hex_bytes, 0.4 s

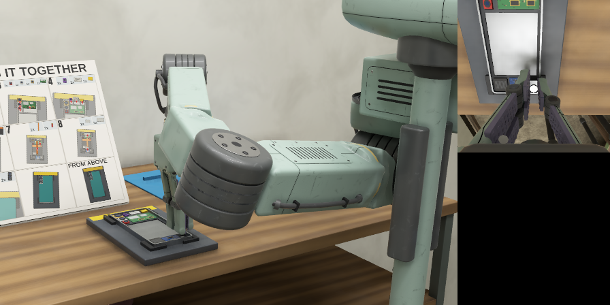R -65 430 1163, 0 100 0, 82 0 57, 10. Base. Camera 477, 1 26 97, 100 -3 0

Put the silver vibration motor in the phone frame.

80080581180A7EF800EE2800800800
